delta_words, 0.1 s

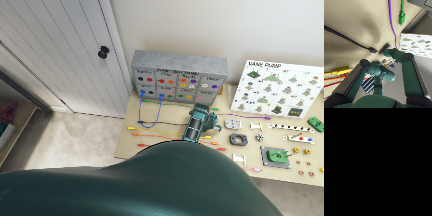R 297 801 348, 74 64 17, 63 -76 15, 34, tips 0 29 107, 20 12 153, -20 12 152. Base. Head 18 61. Camera 1688, 0 87 49, 100 0 0

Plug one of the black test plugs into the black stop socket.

R down 2 close 1t500500499i500500499m500500500 B500500500 E499500
